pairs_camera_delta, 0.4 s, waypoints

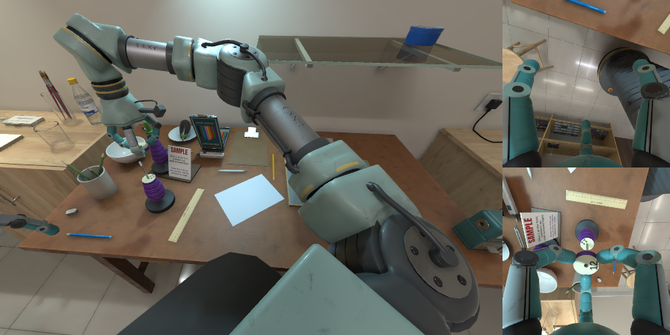R -294 -49 504, 0 73 68, -58 56 -59, 34, tips 0 -25 132, 22 12 131, -22 12 131. L -450 157 321, 0 73 68, 75 -45 48, 142, tips 0 82 147, 71 -41 147, -71 -41 147. Base. Head -41 43. Camera 546, 0 -73 -69

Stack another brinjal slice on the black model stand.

R: position x=-29 y=+25 z=+23 rotation rx=+0.3 ry=-0.3 rz=+0.3 grip=-15 thumb thumb_x=+0 thumb_y=+3 thumb_z=-2 index index_x=-5 index_y=-3 index_z=-3 middle middle_x=+5 middle_y=-2 middle_z=-3 | L: position x=+0 y=+0 z=+0 | base forward=+0 left=+0 turn_left=+0.0
